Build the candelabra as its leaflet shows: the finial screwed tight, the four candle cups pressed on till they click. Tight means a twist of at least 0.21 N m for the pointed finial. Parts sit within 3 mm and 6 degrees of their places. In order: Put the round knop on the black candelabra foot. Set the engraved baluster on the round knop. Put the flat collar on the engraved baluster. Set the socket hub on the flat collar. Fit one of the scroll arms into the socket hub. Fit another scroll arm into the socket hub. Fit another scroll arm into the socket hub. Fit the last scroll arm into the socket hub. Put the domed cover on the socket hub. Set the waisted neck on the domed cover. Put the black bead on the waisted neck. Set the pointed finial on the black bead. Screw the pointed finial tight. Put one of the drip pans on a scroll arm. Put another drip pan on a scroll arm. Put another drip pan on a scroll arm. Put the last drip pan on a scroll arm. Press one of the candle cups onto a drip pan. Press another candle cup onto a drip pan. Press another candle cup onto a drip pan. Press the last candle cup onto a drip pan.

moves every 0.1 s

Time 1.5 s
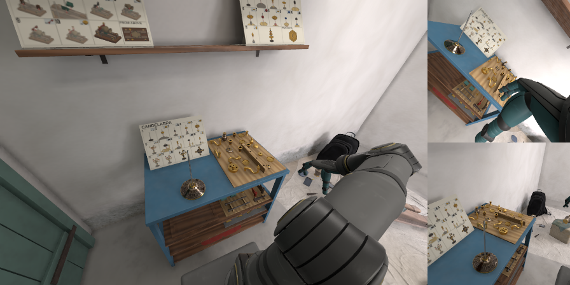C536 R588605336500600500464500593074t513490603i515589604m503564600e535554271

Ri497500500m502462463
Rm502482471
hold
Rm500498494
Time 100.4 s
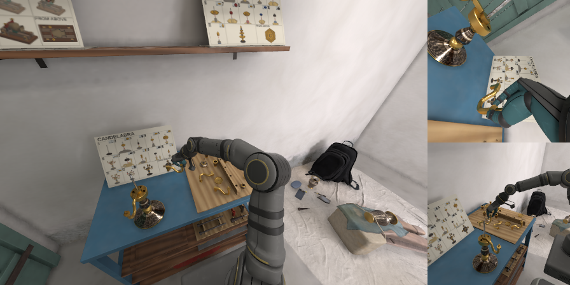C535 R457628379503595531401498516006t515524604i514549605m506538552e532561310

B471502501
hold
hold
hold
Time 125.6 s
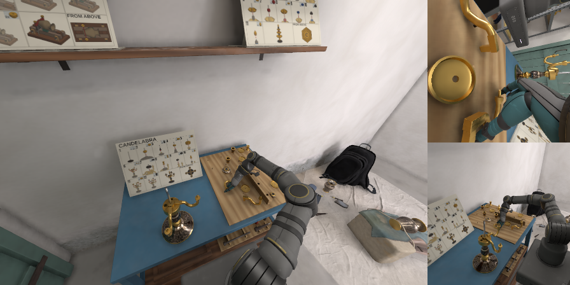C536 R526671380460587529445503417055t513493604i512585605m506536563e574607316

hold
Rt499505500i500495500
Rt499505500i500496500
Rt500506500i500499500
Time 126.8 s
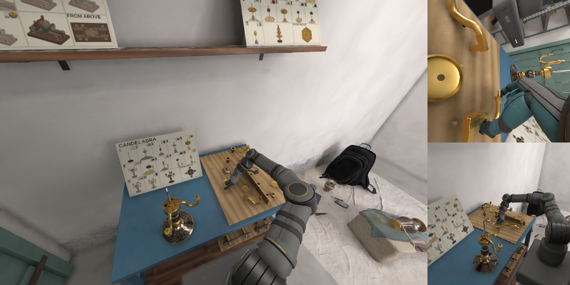C536 R523665379460588526445499417041t513503605i513576606m506536557e573605317

R454451503480501502500
R444456503476502501500
R440458503475502501500m500500498
R438459502474502500500
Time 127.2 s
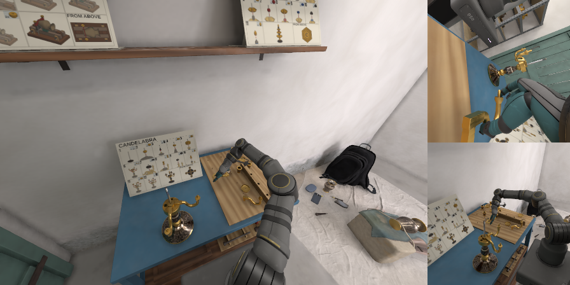C536 R507651380459591505443478421041t513503605i513576606m506536555e562603325

R438460500474502500500
R437461496474502499500m500501498
R438463491474502498500
R439464485474502497500
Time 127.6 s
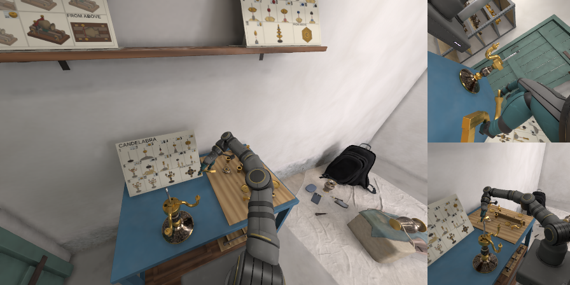C536 R488639378460589480441458431041t513503605i513576606m506537553e544605332

R441466478474502496500
R443468471474502495500
R446471464475502495500e488496501
R450474458475502494500e500495499
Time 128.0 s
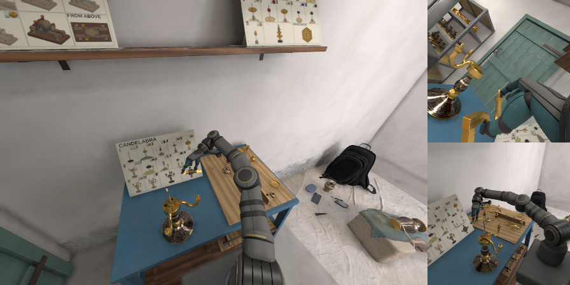C536 R470630368464583457437445446041t513503605i513576606m506537553e534605334

R454477452475502494500
R458479447475502493500
R461482444475502492500
R463484441475503491500
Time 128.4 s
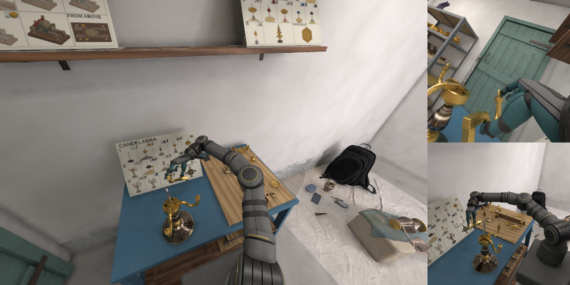C536 R457623352469572438431438462041t513503605i513576606m506537553e536603333

R464486440476503490500
R466486440476503490500
R467488441477502490500
R472494448481502491500
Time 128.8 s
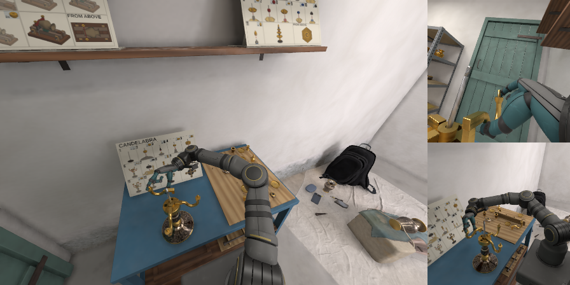C536 R446619333475557422424438480041t512503605i513576606m506537553e539600332

R477501458486502492500
R485504472491501495500
Rt503524498
hold
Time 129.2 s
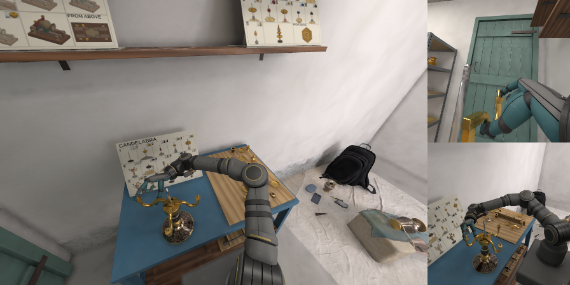C536 R441619324477550417420441487041t513503605i513576606m506537553e539599332

hold
hold
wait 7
R501504501497497500500
R501507501494494500500
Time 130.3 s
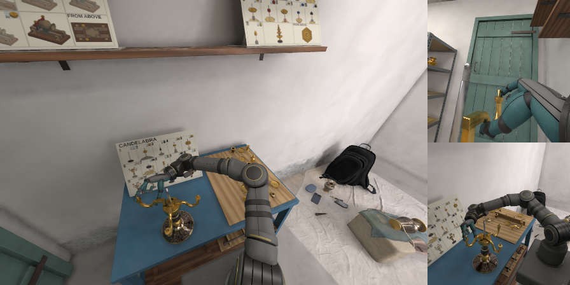C536 R441620324477550416420441487041t513503605i513576606m506537553e539599332

R501508502494494500500
hold
hold
hold
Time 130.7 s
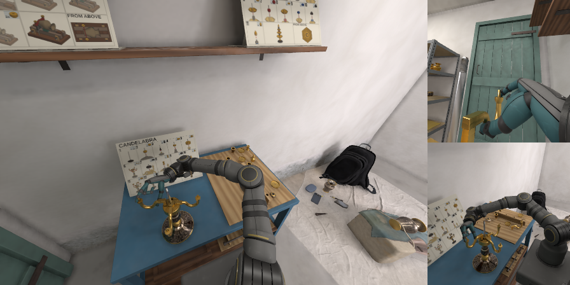C536 R442622325481545413421440486041t513503605i513576606m506537553e536603333

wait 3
R501498500
hold
hold
R501500499
R500501499
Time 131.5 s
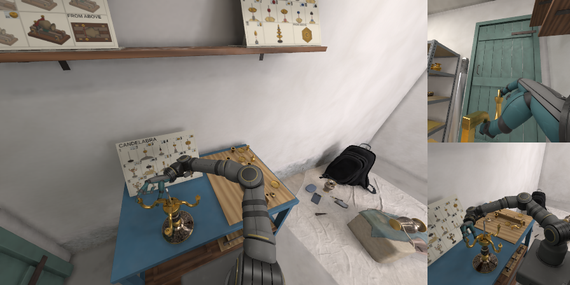C536 R442621324481545413421440486041t513503605i513576606m506537553e536602333

R500503499
R500504500
R500505500t503524498i500477498
R501504500
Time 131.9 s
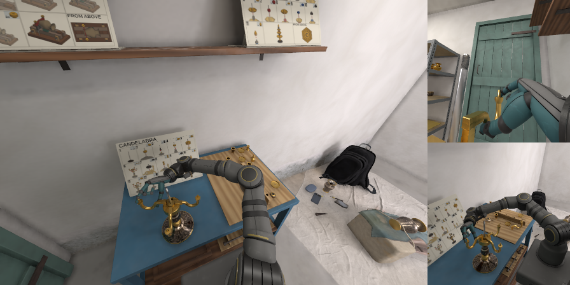C536 R442623324481545413421440486041t513503605i513576606m506537553e536603333

R501503500
hold
hold
hold
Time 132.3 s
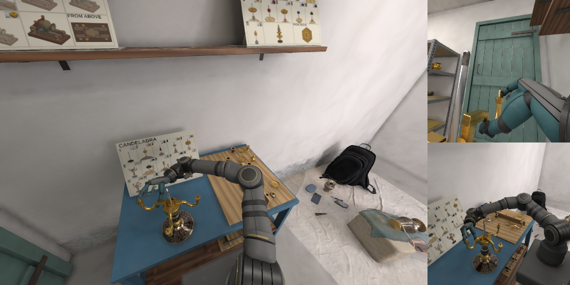C536 R442624324482545413421440486041t514503605i511576605m506537553e536603333

R499500500
hold
R498501500t500524498i503477499
R499501500
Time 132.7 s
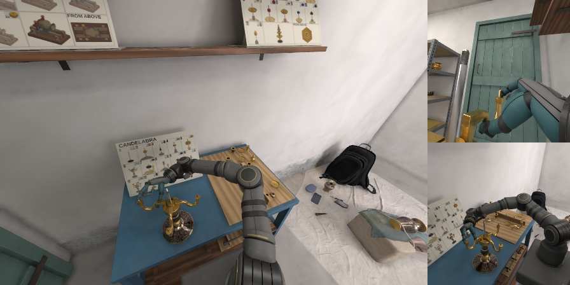C536 R441624324482545413421440486041t515503605i512576605m506537553e536603333

hold
R500500500500500500500
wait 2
Rt499524499
hold
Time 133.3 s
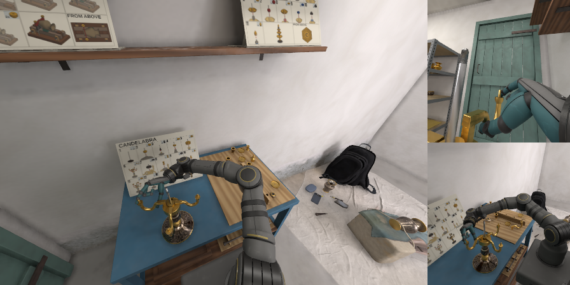C536 R441624324482545413421441485041t515502605i512576606m506537553e535604333

R500494500
R500489500
R500488500
Rt500526498
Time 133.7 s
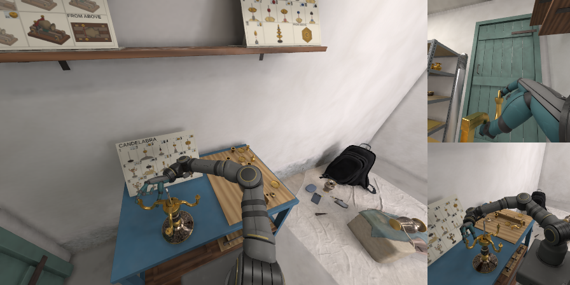C536 R441622324482545413421441485042t512502605i512575606m506537553e536603333

hold
hold
hold
hold
Rt504525498
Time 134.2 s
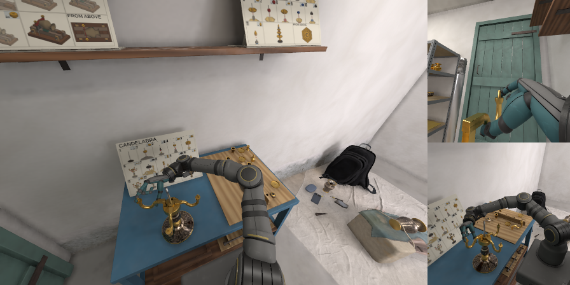C536 R441621324482545413421440485042t511502605i512575606m506537553e536602333

hold
hold
hold
hold
